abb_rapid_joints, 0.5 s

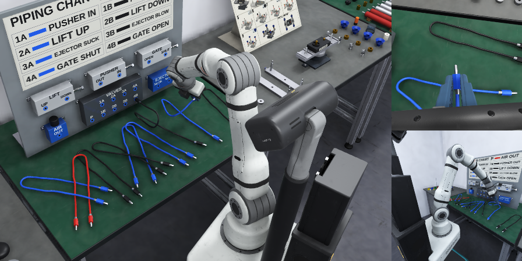R joints 27 16 111 -39 46 90, 474 -322 127, -1 -50 -86, -100 1 0, 11. Torso joints 350. Base. Camera -219 809 1222, 37 -62 -69, -83 -55 4
MoveAbsJ [26.7,16.2,111.1,-39.3,45.7,90.4], vmax, fine, tool0;
g_MoveTo 11.4;
Set_torso [350.4];
Set_base [0.0,0.0,0.0];

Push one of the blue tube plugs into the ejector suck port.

MoveAbsJ [29.7,17.3,112.2,-26.7,24.4,44.3], vmax, fine, tool0;
g_MoveTo 0.2;
Set_base [-0.1,0.0,0.0];
